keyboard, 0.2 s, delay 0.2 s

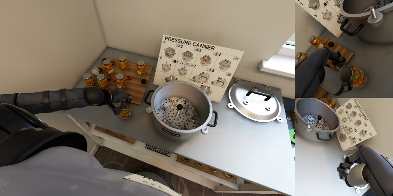R 487 441 142, -1 100 -1, -42 0 91, 0, tips 14 41 123, 23 49 125, 6 50 125, -10 42 60, -21 40 54. L -123 626 362, 0 100 0, -63 0 -77, 39, tips 15 -19 124, 24 -73 125, 6 -73 125, -10 -40 64, -21 -39 58. Base. Head 25 57. Camera 724, 0 84 55, 100 0 0

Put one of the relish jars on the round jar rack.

L> d7 r18 s1 e5 x16 middle 0 0 -1 ring 0 0 -2 little 0 0 -2
